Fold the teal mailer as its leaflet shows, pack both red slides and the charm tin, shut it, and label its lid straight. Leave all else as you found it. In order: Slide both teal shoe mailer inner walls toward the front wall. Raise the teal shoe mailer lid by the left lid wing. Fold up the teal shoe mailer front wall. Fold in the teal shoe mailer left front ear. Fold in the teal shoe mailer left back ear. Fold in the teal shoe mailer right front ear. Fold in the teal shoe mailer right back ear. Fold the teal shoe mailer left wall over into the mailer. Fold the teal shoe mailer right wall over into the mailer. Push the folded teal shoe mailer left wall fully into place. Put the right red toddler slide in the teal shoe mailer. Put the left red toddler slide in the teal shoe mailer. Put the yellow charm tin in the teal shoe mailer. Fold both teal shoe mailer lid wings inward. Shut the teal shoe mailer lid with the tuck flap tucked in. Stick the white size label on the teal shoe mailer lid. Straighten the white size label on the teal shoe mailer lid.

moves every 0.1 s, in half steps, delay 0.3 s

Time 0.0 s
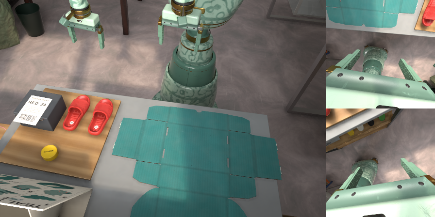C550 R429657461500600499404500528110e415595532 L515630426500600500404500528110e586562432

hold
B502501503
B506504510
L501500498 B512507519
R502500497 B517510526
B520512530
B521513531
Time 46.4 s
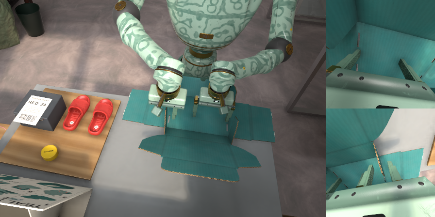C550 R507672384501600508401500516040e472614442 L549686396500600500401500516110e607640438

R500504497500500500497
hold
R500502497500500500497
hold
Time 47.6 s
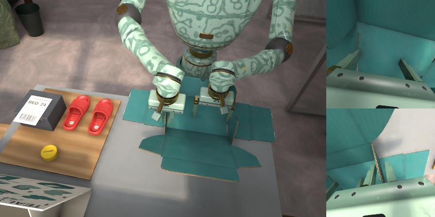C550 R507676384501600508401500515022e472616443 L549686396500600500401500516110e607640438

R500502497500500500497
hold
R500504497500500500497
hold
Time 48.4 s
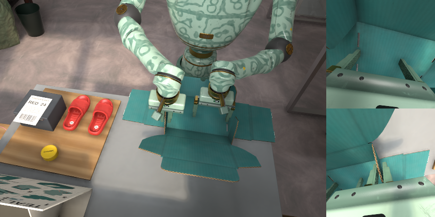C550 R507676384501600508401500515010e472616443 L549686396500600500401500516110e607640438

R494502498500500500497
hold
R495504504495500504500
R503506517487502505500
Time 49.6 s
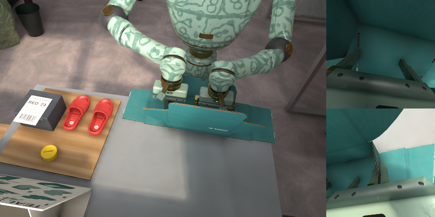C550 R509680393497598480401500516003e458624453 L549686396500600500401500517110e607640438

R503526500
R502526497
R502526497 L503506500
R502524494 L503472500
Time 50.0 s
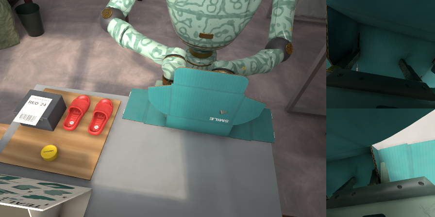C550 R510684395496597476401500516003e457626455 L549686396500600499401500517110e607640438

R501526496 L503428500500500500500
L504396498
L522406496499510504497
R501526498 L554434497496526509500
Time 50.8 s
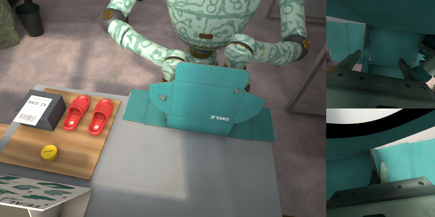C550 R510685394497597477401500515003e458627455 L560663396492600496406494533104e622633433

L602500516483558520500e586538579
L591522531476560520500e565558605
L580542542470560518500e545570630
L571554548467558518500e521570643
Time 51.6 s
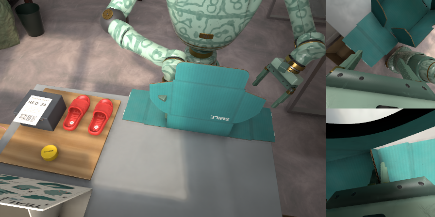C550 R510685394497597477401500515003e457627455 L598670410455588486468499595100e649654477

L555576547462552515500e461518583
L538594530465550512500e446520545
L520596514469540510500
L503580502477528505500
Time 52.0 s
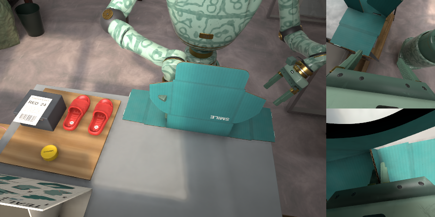C550 R510685394497597477401500515003e458627455 L612684422437576484507526596100e643660501

L498552499486516502500
L500522497
hold
hold
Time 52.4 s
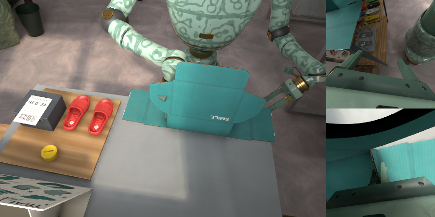C550 R510685394497597477401500515003e458627455 L614701424430570485526544586100e634663502

L490508476
L481508457e482508463
L480486463500500500500e490504469
L481456479e510498485
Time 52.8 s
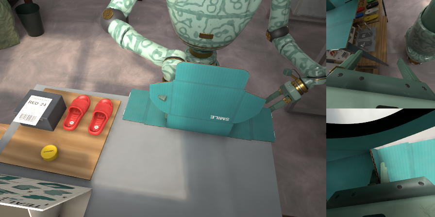C550 R510685394497597477401500515003e458627455 L613702422430570485526545586100e633663500

L485430487500502503500e529492491
L482416487502502504503e539488486
L470414486503498500500e536488484
R501526498 L460418487503494495500e528488481
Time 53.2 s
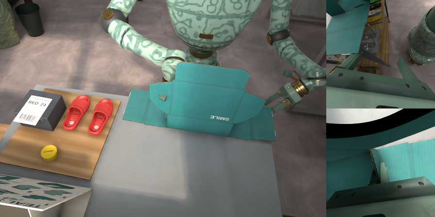C550 R510685394497597477401500515003e458627455 L610693417429569485526545585100e635663495

L452422488505492493500e521490473
L445428488504490491504e518490464
L437436489504488483500e514490453
L430446492505484476500e510486438
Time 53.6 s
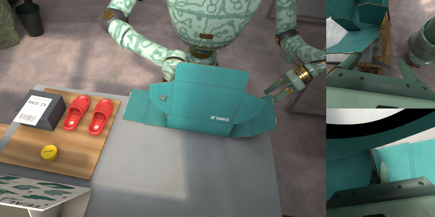C550 R510685394497597477401501516003e458627455 L602674415432572484524542588102e641660491

L427456495503482472500e505484427
L428462498501480471504e497478414
L429472503500480468500e486472406
L431484510497480466500e474468403
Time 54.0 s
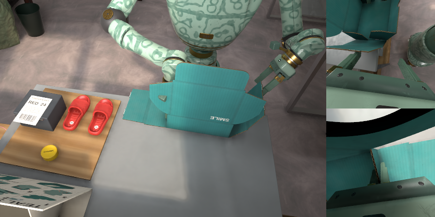C550 R510685394497597477401500516003e458627455 L587662414448583479520536591106e644657478

L438500515488480465500e466470414
L444516517478482465500e465470426
L452530515467484474500e471486462
L463538510462488485500e478510504
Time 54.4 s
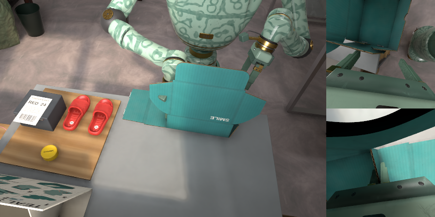C550 R510685394496597477401500516003e458627455 L572658416476592469515535592110e638651457

L471530499472496495500
L476520483486500500495
L477514467
L479508458504502501497
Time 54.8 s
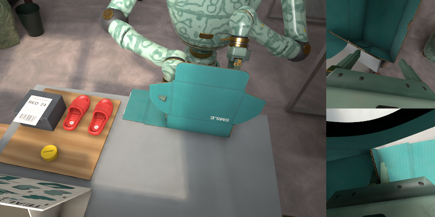C550 R510685394497597477401500516003e458627455 L564664418493583444512556582110e633650453

L481506457
L483506461504504501500
L489504475
hold
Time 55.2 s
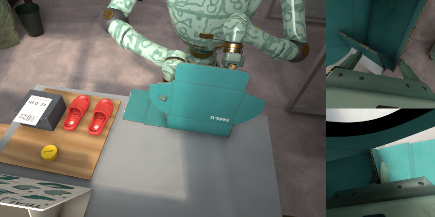C550 R510685394497597477401500516003e458627455 L560666410493582444512557581102e630648449

hold
hold
R500526500500500500490 L487520498508502499494
L473536500517502497492
L471544499528502495500
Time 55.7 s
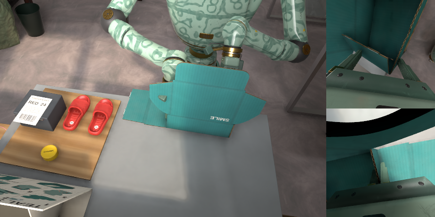C550 R510685394497597477401500516003e458627455 L558666407492583444513556582102e630646447

L481546496538502495500
L501544491547500492500
L519542487550500492500
L530534485545500493500
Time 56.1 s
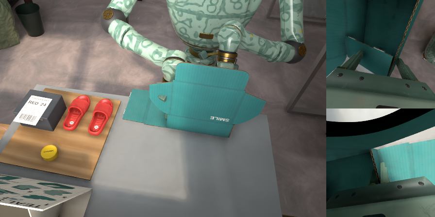C550 R510685394496597477401500516002e458627455 L554673407493591458516542589094e623646446

L536526487535504493515
L538518488522518493500
L537512490512534497500
L535506488505548496500
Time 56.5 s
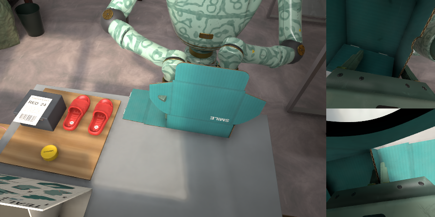C550 R510685394496597477401500516002e458627455 L558680406498600492518509598094e622643441

L539506486498554496513
L536506484492558497500e522510513
L532506479486556495500e518512516
L527506475482556494500e518510516
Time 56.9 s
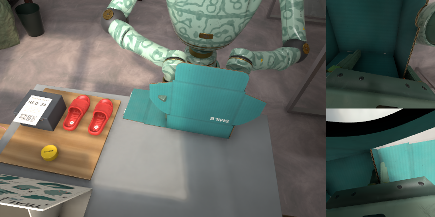C550 R510685394496597477401500517002e458627455 L564682404499600500546501589110e626642441

L524506473480556493500e518508516
L515504472476554493500
L506502470474552491496
L496500470473554490500
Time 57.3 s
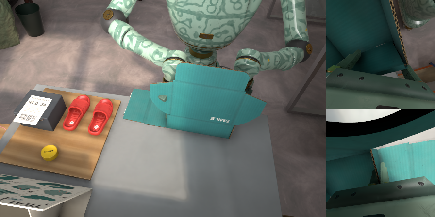C550 R510685394497597477401500516002e458627455 L569683401498600491581507559108e630644445

L490500473473554490486
L482500477474550489500
R497524500 L477498481475546487460
R497516500 L478498487479536488460
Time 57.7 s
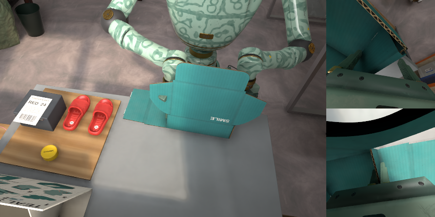C550 R510685394496597477401500516002e458627455 L570683395496596472598510519092e633644446

R497508500 L483498490486526492460
R497506500 L492498494492514497460
L506500495497502498473
R497506500
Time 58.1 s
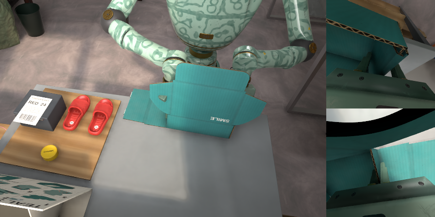C550 R510685394497597477401501516002e458627454 L565682392493591459599502486037e633644445

R497506500500496500532 L500502500498500496500
R499500502
R500492503
R499460504 L500504500
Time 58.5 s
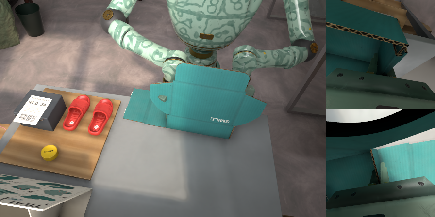C550 R510685394497597477401500517002e458627455 L565682391492590458599501483011e634643445

R501428508500498500540
R494410518501492498540
R484408526501480496536
R464430536503460490500
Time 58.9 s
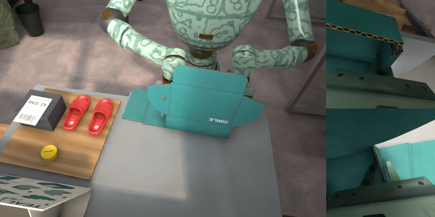C550 R510679395497597477401501515049e455623454 L565682391492590458598500482009e634643445

R448456549505442486500
R441472556502434484500e423500577
R443486560496432485500
R446508565487434488500
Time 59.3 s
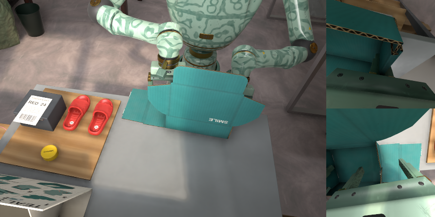C550 R505662401507597478400506493100e442616461 L565682391492590458598500482009e634643445

R447530570477438491500
R452548574467442494500
R459556574462444495500
R460558577460444494500
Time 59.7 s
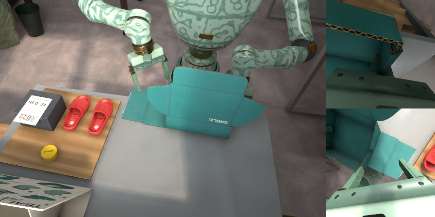C550 R492661415527594480417512445100e427618483 L565682391492590458598500482009e634643445

R462556574462444495500
R467552567465450494500
R471548558467456494500
R475554549468458497500
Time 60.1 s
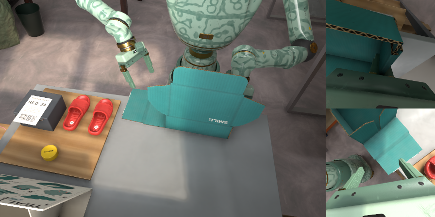C550 R483674432542585469449494414100e418610509 L565682391492590457598500482009e634643445

R481572530466460500500e507524522
R489584519466462500500e518564523
R496576509473470500500e525574520
R499560502482480502500
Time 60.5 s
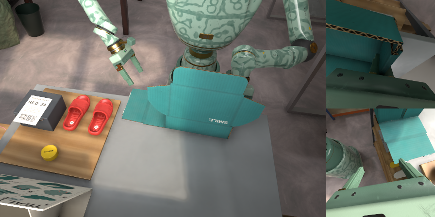C550 R476686443555576465479472406100e417607517 L565682391492590458598500482009e634643445

R500532500490490503500
R500510500496496502500
hold
hold
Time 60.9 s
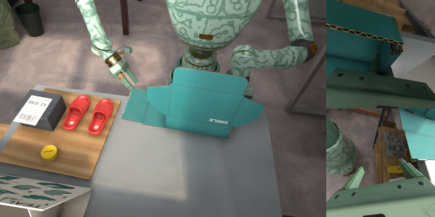C550 R475701445562569463497456410100e421620520 L565682391493590457598500482009e634643445

hold
hold
R502498501
hold
R500498503
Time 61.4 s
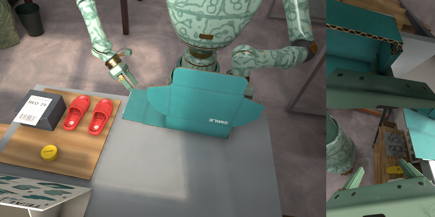C550 R475702445562569463498455411100e421620520 L565682391493590458598500482009e634643445

hold
hold
R502500497
R506502477500502500500
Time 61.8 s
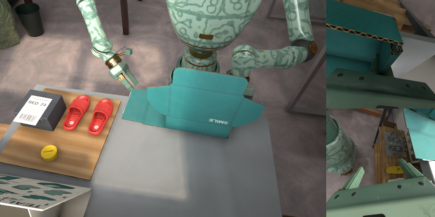C550 R475701445562570463498455411100e421619520 L565682391493590458598500482009e634643445

R511500461500504500500
R510472465494498501500
R506440475488488503500
R503418475479478509500
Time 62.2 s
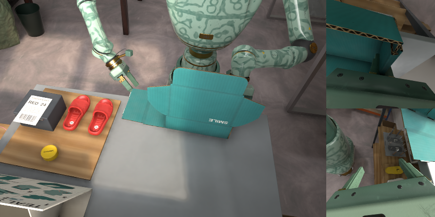C550 R477702441561569462496455411100e422622518 L565682391493590458598500482009e634643445

R503412468474472513500
R510414458466468520500
R520420448459464527500
R525430441458464534500
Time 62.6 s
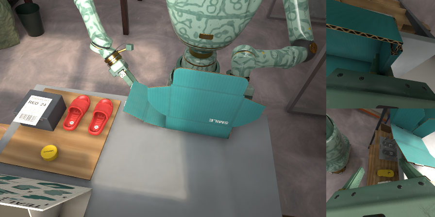C550 R478685435562568461512443419100e419615516 L565682391493590457598500482009e634643445

R530438438460464538500
R533444433463464542500
R536450432466464544500
R540456437472466546500
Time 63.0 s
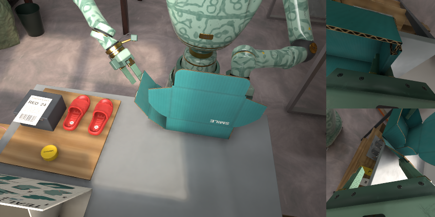C550 R483669422556570457548430448100e420616510 L565682391493590457599500484009e633643445

R543462440478466551500
R549466442485470556500
R555470443490478559500
R560486450498494558500
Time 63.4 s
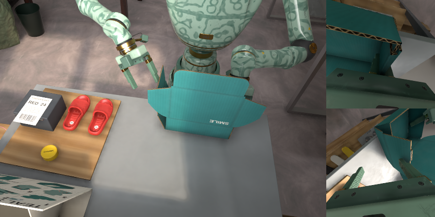C550 R491660408541579454582446480100e426624492 L565682391493590457599500483009e633643445

R562502458505510555500
R553522471506516543500
R540540485505514528500
R525558496502508514500
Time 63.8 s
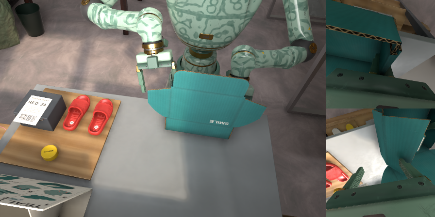C550 R504656397507589454598486487100e444624464 L565682391493590457599500484009e633643445

R512564501501504506500
R499564502
R492562504501500498460
R497562505501500498460
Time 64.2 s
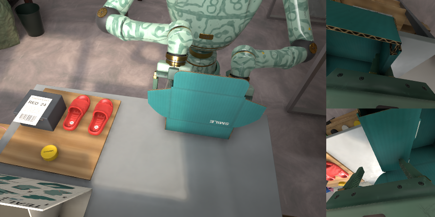C550 R511667395491589456598500480100e455628458 L565682391493590457599500483009e633643445

R500554503500500500460
R502532501500498500460
R499512502502500501460
R492504501502500501475
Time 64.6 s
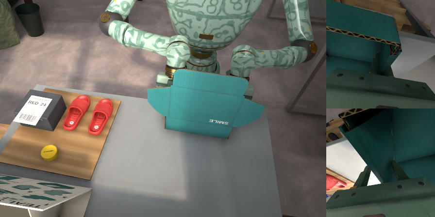C550 R510679395492589456598499480049e455633461 L564682391493590457598500483009e633643445

R497506500
hold
R503506500502502501500
hold
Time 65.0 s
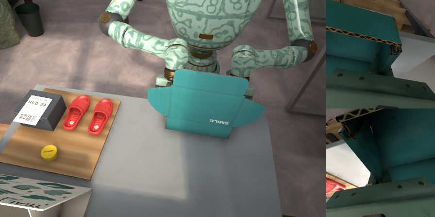C550 R510680395492589456598499482009e455633462 L565682391493590457598499483009e633643445

hold
R499506474501502498509 L492504477499500502509
R494508454 L488506455
R494512464 L490510466
R499516487500502500500 L494516491
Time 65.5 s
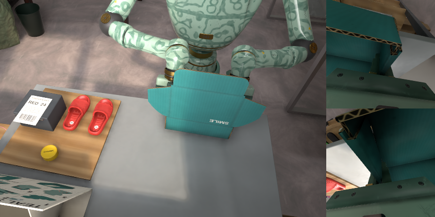C550 R510680395492589456598500482009e456633461 L565682390493590457598499483009e633643444

R501516498 L496520499
R501522498 L497526500
R501528498 L496530499
R501530498 L496534499
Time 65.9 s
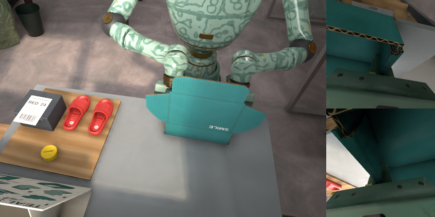C550 R509681389492590456598500481010e457632459 L564682385493590457598499483010e631642442

hold
R501528496
R501526496
hold
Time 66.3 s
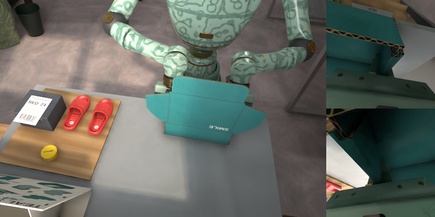C550 R509682389492591458598499481010e458632459 L564683385493591459598499483010e630642442

hold
R501510496493500503526 L495512497493500503510
R501492496 L495498497493500503508
R502462504 L496494495
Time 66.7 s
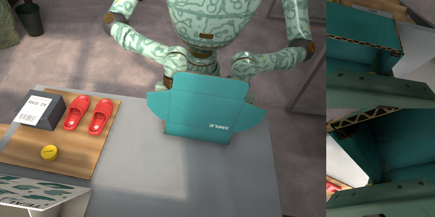C550 R509682389492591459598500481010e458632459 L564683385493591460598499483010e630642442

R501430516493504500532 L498498496492498501500
R489412526499518494500
R472410529505532486500
R457424526510546480500
